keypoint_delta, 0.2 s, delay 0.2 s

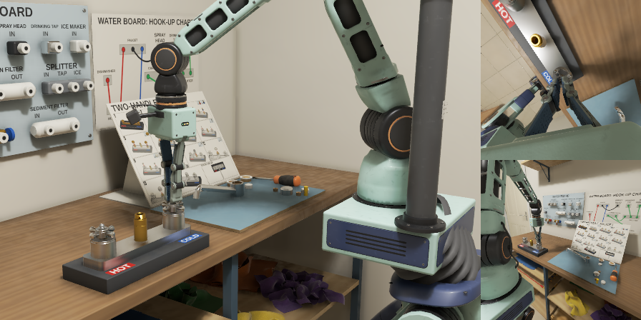R -140 343 1244, 0 100 0, -65 0 76, 7. Base. Camera 467, 0 21 98, 100 -1 0

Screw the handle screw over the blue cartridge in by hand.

R500500500479500501521500499 B500500500
